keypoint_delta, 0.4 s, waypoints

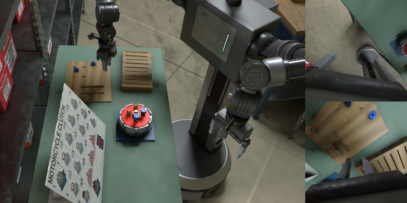R -120 1035 1136, 1 100 0, 31 0 95, 32. L 323 858 609, 0 100 0, -62 0 78, 110. Camera 1151, 7 74 67, 100 -9 0

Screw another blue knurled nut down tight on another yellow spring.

R440530590524500498476500502 L501501500499499500500499501
